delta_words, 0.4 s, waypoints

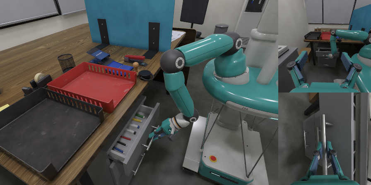R 47 670 485, -77 64 -5, -62 -72 31, 11. L 496 205 244, -92 7 37, 38 3 93, 96. Camera 1184, -2 61 79, 100 4 0

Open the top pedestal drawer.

R right 72 up 1 near 35 tipaway 0 close 11 L right 1 tipaway 0
